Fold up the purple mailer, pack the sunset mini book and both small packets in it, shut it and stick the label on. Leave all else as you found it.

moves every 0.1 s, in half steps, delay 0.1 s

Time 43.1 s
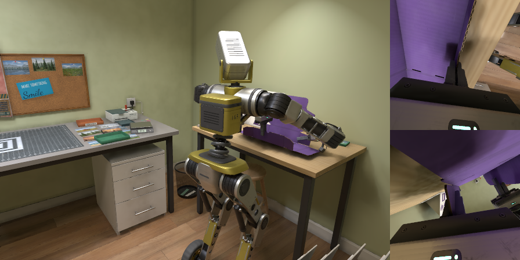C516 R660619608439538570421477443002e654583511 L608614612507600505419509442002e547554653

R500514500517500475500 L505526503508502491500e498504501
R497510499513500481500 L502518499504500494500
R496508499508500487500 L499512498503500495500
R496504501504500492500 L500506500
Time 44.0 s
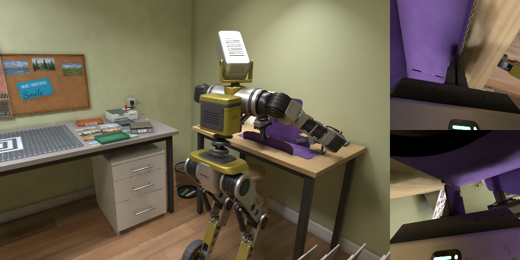C516 R660622607446539575419499442002e652586506 L608620612514599510420517443002e547557653

L491448497500498500500
L485438499496492501500
L479452507492476503500
L475478513489460506500
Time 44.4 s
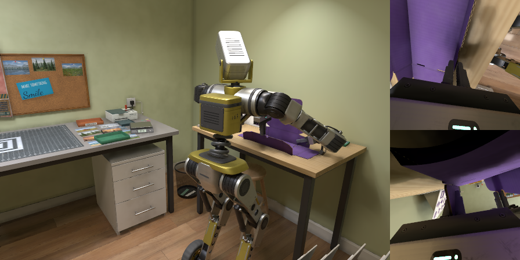C516 R660622607446539575419499442002e652586506 L607611611514599510421517440009e546552654

L473494520487452506500
R500500500501500497500 L471498520485450507500
L469500521485448507500e465500514
L469500521486448509500
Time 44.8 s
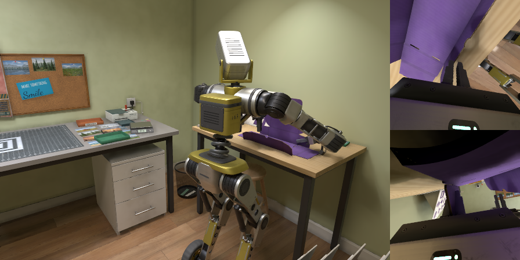C516 R660622607446539575419499442002e652586506 L601608615507600504444507417009e540553657

L471500520486450509500
L471500520485450507500
L472500522487448506500
L471498520487448506500
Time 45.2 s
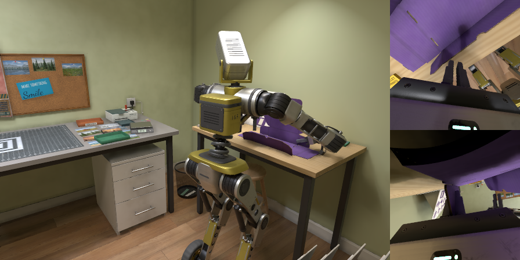C516 R660622607446539575419500442002e652586506 L595608619502600495479496402009e532553660

L471498520485450507500
L471500520485450507500
L471500520485450507500
L471498520485450507500
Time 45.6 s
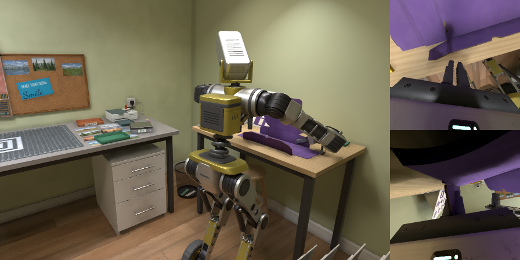C516 R660622607446539575419500442002e652586506 L588607624500599485518485403009e522555662

L471502520486450509500
L470510518486456509500e454500501
L475536513485472507500e461510498
L480562505487490504500e480522496
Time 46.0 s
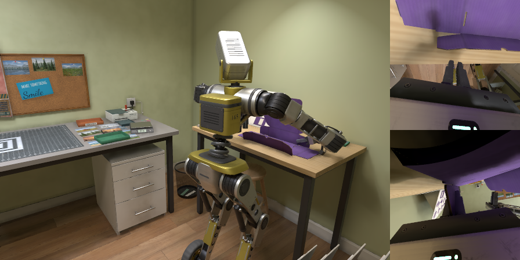C516 R660622607446539575419500442002e652586506 L582608628502597475551478417009e512555662

L499574496494498500500
L520566497502498493500
L526544514499496485500
L525520538495496479500
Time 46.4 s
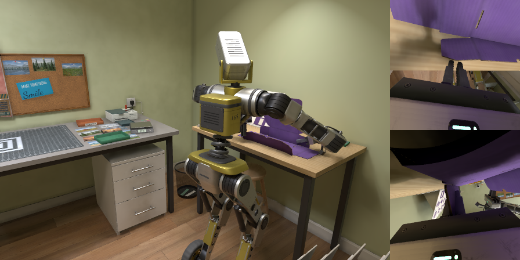C516 R660622607446539575419500442002e652586506 L582622628503595470556474421009e510561661

L531500553491494473500
L542488555489494472500
L555480543486496477500
L565480524488496483500
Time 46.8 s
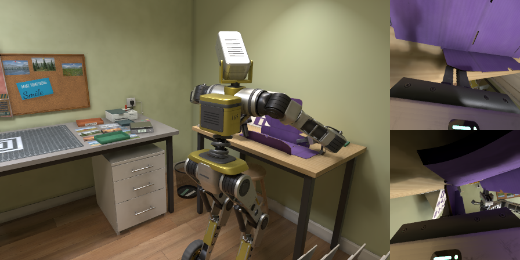C516 R660622608447539575418500443003e652586506 L589623638521591465553459426009e506563661

L571482499492498490500
L570484476496500495500
L559488455e554498499
L545494440
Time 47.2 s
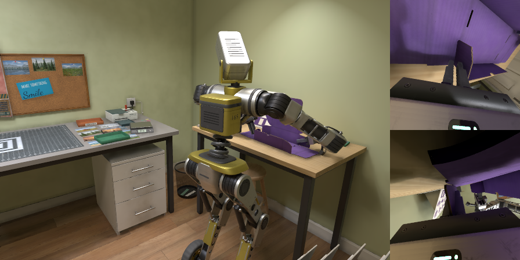C516 R660622607447539576418500443003e652586505 L603620639528587459550450429008e515565660

L530502427
R499500503 L511514433
L516514471
L531510517
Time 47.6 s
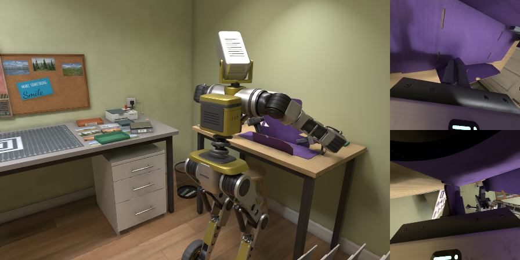C516 R660622607446539575419500442002e652586506 L609620626529587459550450429009e522566660

L539504559497500499500
L536494581494500496500
L520486590494498494500
L502480592493498492500
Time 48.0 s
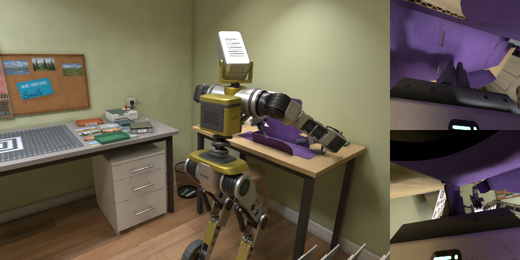C516 R660622607446539575419500442002e652586506 L616621635530585457549448430009e528567658

L483476592493498492500e483488506
L471476590495498491500
L483482586497498492500
L507490578498498494500
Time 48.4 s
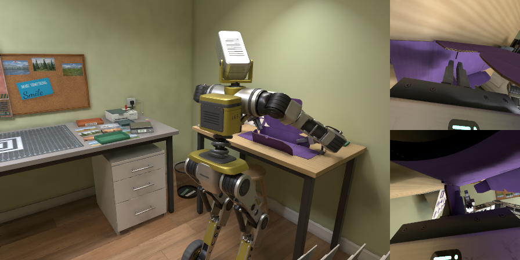C516 R660622607446539575419500442002e652586506 L614616654535581454547442434009e525566659

L538500561499498496500
L555508543501498497500
L539508521502498499500
L515504508
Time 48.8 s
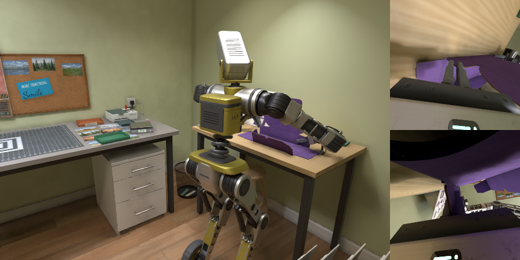C516 R660622607446539575419500442002e652586506 L620615668539579453546439435009e537565656

hold
L502500499
hold
hold
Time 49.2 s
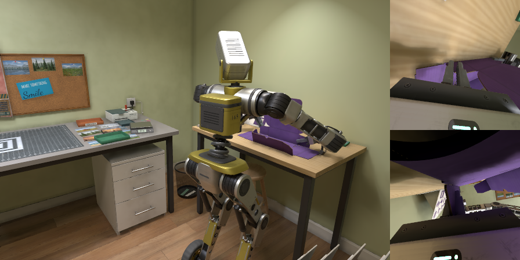C516 R660622607446539575419500442002e652586506 L621616669539580454546440435009e540565655

L503516484502498499500
L502530468503498497500
L485528456507494496500
L469514453511490494500e413506523
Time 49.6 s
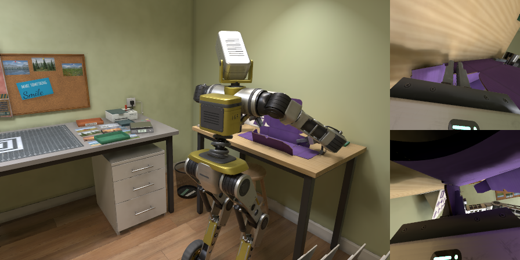C516 R660622607446539575419500442002e652586506 L622619665540580455546440435009e537567655

L467506446514488491500
L476504434515488489500
L490502427517488488500
L507500428522488490500
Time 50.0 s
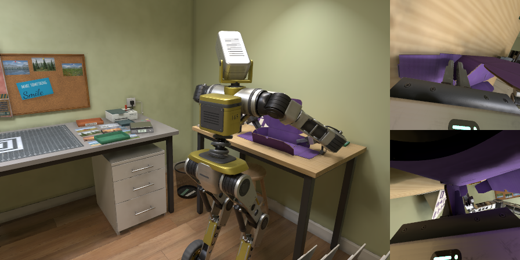C516 R660622607446540574419500441003e653586506 L616621655549581467548444433009e519568659

L528500433525488492500
L546498442525490494500
L560498459523492494500
L571498478522492497500
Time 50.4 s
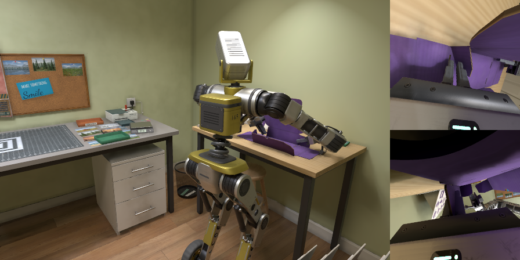C516 R660621607446539575419500441003e652586506 L621621641556582486551453428008e519567660

L552488487518494498500e558492491
L518470485513496500500
L481448487
L458432493
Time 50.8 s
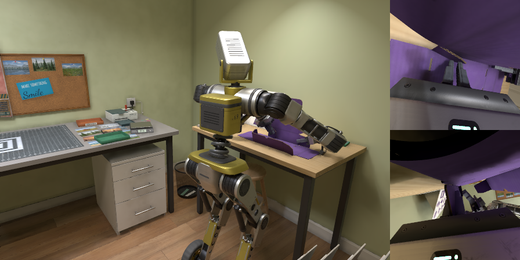C516 R660622607447539575419500442002e652586506 L631618636557582500554462425009e530566658

L449436511495502504500
L449454530488506508500
L450476546479512513500
L450490557473514515500
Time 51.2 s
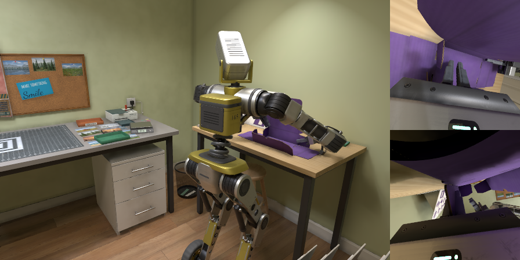C516 R660622607446539575419500442002e652586506 L621606638555583496554461425009e521560661

L451500561472514516500
L452504563473514515500
L450508565477512512500
L445514567480510509500e481500500
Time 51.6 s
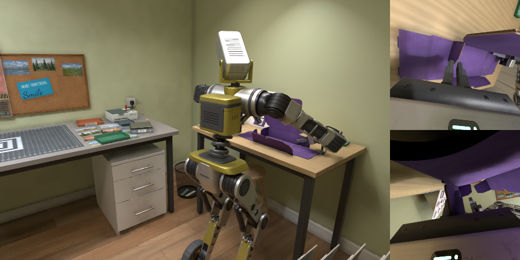C516 R660622607446539575419500442002e652586506 L611605651544586475551453428009e514559662

R501490502503500501500 L441520570484510508500
R501474502505500503500 L443522574487508506500
R501462502508500504500 L443526574489508504500
R500460500508500504500 L444528572489506504500
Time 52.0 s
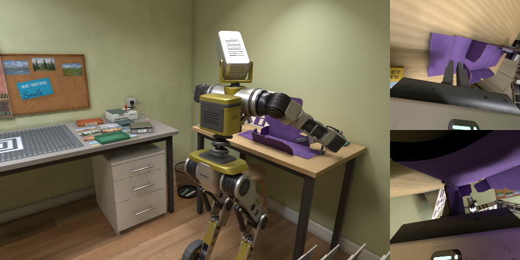C516 R660619608446538575419500442002e653586506 L599608666537584461549446431009e511560661

R498462501508500504500 L457538555491504503500
R498462501508500506500 L475550532494504502500
R500474500 L492562509
R500488500 L504568494
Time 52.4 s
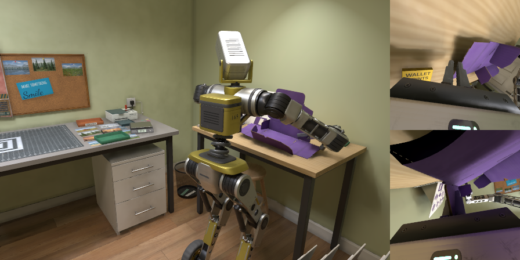C516 R660611608445533577419500442002e653584504 L589616678534582453547442434009e513563661

L518550477501500502500
R500500500503500501500 L526522464e506504498
R500512500502500499500 L526500464
R500528500499500496500 L520492472
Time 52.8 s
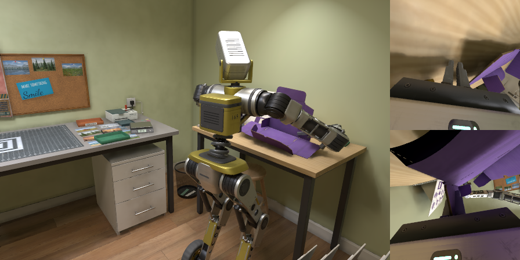C516 R660609608445531577419500442002e653584504 L592626674533582453547442433009e516567660

R500536500496500495500 L515476476
R500538500494500496500 L513452470
R500538500494500496500 L514438461
R500538500494500494500 L517438456
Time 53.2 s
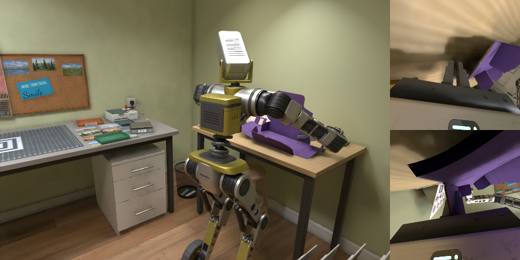C516 R660616607446535576419500442002e653586505 L596621668533582453548443433009e514565660

R500530500494500494500 L526444451
L533452449
R502504499 L527468461
R502500499499502496500 L511486484
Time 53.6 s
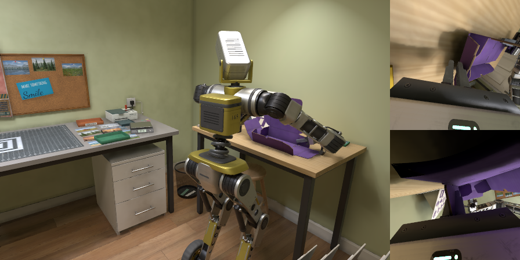C516 R660622607446538575419500442002e652587506 L601609658533582453548443433009e514562661

Re506492498
hold
hold
L483504493506476504540e461486503
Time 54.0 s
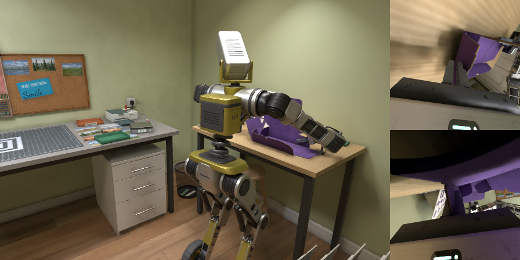C516 R660621607447539575419500442002e652586506 L603608655533582453548443433008e515561661

L466508486510452509540
R500500500499500498500 L465504472506440513540
L477500457501438510540
L487496443497438509540
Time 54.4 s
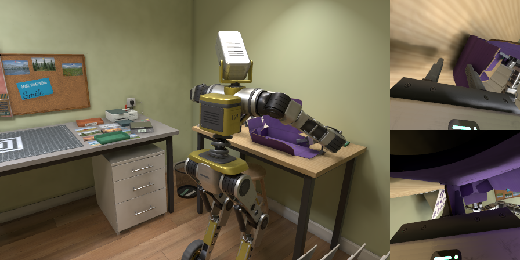C516 R660621607446539575419500441003e652586506 L597608653539586468568449447054e504558661

L492492437494440508517
L500494437494440506500
L511498439494438506500
L522502440494438506500
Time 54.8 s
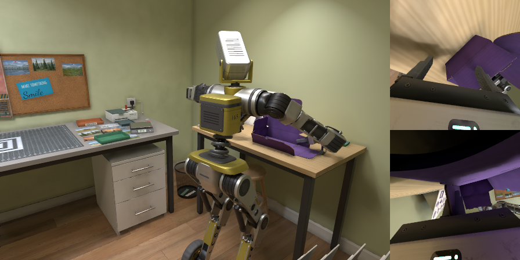C516 R660622607446539574419500441003e652586506 L596607640545588485587453483100e500557661

L534504444494440506500e573510505
L549510458496454506500e589508502
L559518474498472507500
L552528491504494518500
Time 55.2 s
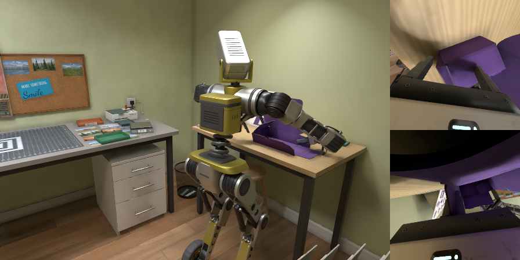C516 R660622607446539575419500442003e652586506 L602608629544590501588457522100e514558662

L540536499507508527500
L518542504510512537500
L503544508515512539500
L487534513523526530500
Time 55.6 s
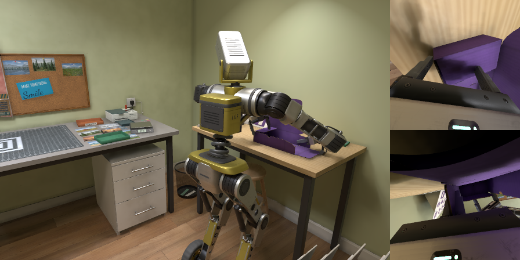C516 R660622607447540575418500442002e652586506 L610614628527596506594473519101e532559659

L479522518527544518500
L483514525528552509500e501484502
L493510530529554505500e497482503
R503498501 L505506534528554503500e493484504
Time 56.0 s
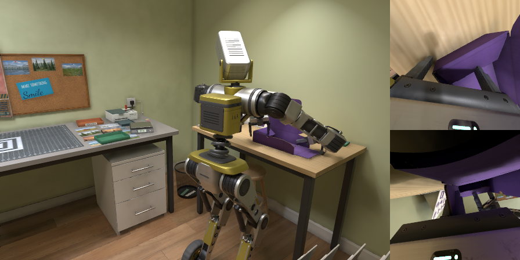C516 R660622607446540574419500442002e652586506 L607619631516597520598486489101e537557658

L510504537530554501500e489484506
L515506537529556499500
L519510538528556497500
L520514535527554493500
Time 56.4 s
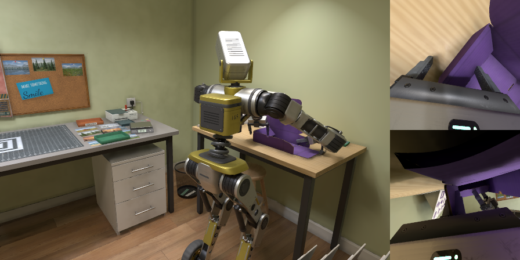C516 R660622608447540575419500442002e652586506 L609620638528591532585492448101e535554659

L521518531525550492500
L518524521516536492500
L513526513511522496500
L509524501506510498500
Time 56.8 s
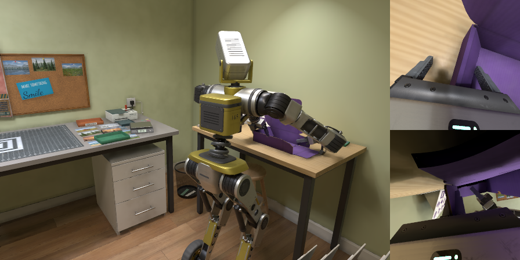C516 R660622608447540575418500442002e652586506 L614623644545583533561499421101e530555660

L506520494
L508520487e521508493
L511522482
L509522484
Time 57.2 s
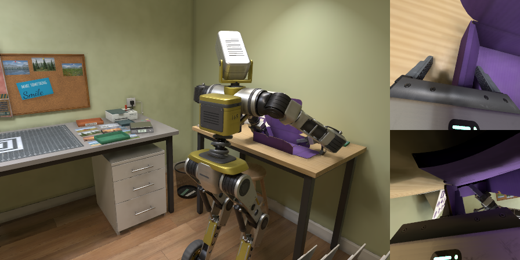C516 R660622607447539575418500442002e652586506 L615626644547582533557500418101e531556660

hold
hold
hold
L504518494504496499460
